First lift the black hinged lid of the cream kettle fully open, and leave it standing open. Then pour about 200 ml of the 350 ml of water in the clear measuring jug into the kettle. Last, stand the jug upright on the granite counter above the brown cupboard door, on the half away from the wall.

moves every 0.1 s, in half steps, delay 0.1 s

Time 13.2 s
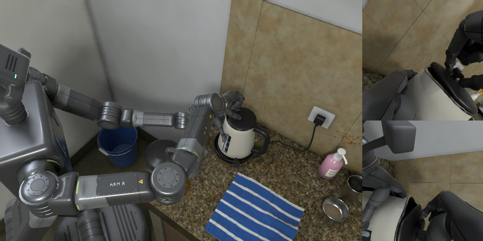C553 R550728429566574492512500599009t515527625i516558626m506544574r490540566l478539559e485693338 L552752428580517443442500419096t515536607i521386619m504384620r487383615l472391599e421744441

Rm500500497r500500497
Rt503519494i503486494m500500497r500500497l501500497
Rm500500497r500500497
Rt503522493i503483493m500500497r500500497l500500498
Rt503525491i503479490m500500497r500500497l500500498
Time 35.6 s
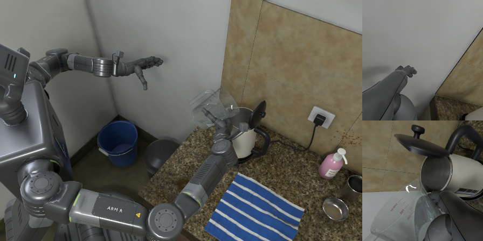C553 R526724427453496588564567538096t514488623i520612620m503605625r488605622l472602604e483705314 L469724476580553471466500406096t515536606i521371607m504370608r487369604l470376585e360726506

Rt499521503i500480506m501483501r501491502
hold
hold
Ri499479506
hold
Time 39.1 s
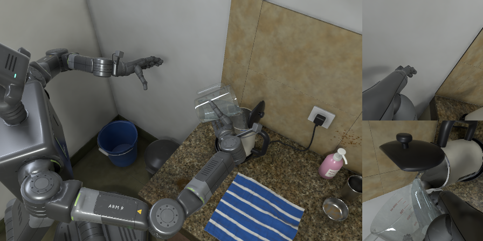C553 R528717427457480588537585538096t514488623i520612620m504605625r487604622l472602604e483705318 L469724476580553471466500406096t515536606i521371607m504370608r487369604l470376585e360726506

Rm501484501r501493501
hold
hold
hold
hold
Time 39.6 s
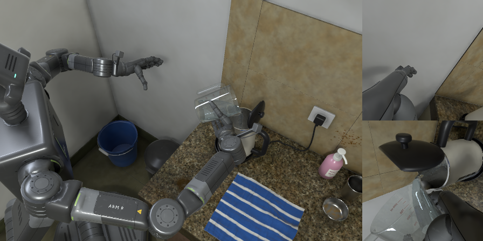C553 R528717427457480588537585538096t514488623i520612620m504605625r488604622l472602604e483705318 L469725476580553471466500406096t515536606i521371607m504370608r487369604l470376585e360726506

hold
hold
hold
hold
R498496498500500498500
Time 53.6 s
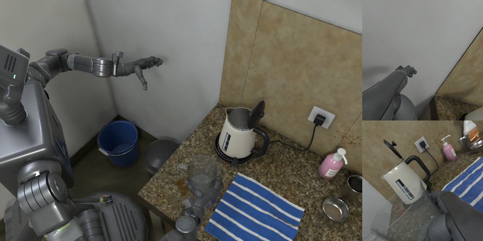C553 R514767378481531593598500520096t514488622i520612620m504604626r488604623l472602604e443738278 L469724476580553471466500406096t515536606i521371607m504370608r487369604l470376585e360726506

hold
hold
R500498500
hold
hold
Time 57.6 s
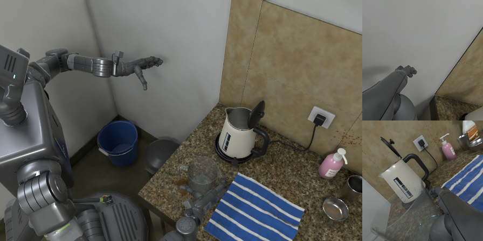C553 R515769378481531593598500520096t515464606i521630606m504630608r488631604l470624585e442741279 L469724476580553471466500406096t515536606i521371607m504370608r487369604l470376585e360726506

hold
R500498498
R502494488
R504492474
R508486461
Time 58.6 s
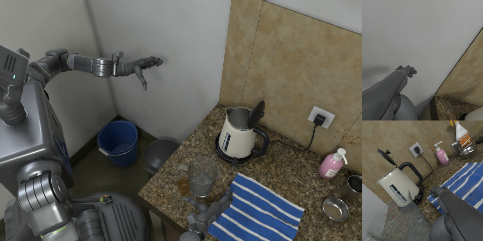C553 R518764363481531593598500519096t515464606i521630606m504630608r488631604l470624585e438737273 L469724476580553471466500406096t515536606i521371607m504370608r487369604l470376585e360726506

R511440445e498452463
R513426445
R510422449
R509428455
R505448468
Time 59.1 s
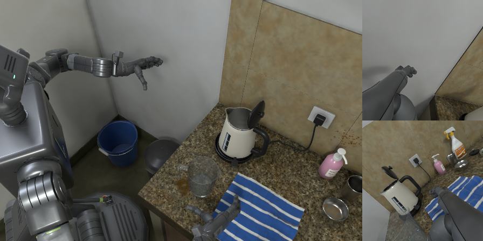C553 R520747349482531593598500519096t515464606i521630606m504630608r488631604l470624585e437725264 L469724476580553471466500406096t515536606i521371607m504370608r487369604l470376585e360726506

R503468482
R501486494
hold
hold
hold
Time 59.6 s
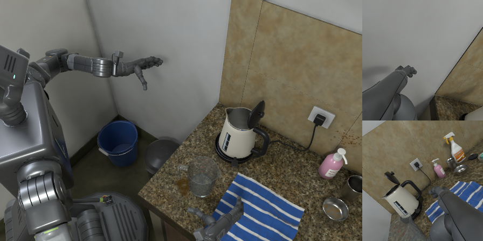C553 R521741345481531593598500520096t515464606i521630606m504630608r488631604l470624585e437720262 L469724476580553471466500406096t515536606i521371607m504370608r487369604l470376585e360726506

hold
hold
R502500502
hold
hold
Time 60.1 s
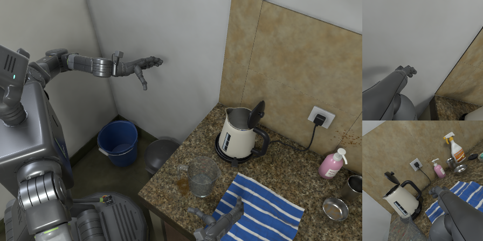C553 R521742345481531593598500520096t515464606i521630606m504630608r488631604l470624585e437720262 L469724476580553471466500406096t515536606i521371607m504370608r487369604l470376585e360726506

hold
R500498502
hold
hold
hold
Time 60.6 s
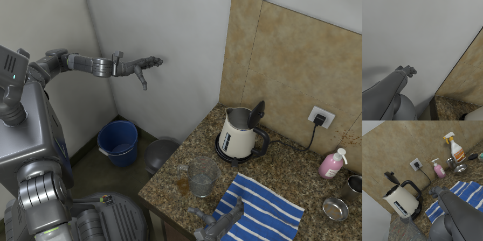C553 R521742346481531593598500520096t515464606i521630606m504630608r488631604l470624585e437720262 L469724476580553471466500406096t515536606i521371607m504370608r487369604l470376585e360726506

hold
hold
hold
hold
hold
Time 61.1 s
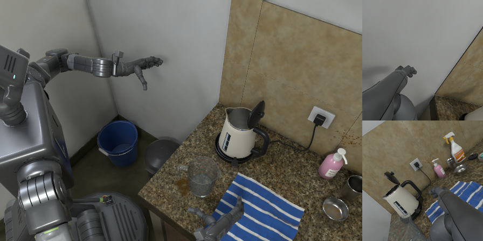C553 R521742346481531593598500520096t515464606i521630606m504630608r488631604l470624585e437720262 L469724476580553471466500406096t515536606i521371607m504370608r487369604l470376585e360726506

hold
hold
hold
hold
hold
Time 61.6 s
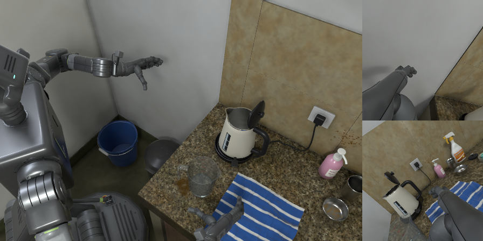C553 R521742346481531593598500520096t515464606i521630606m504630608r488631604l470624585e437720262 L469724476580553471466500406096t515536606i521371607m504370608r487369604l470376585e360726506

done
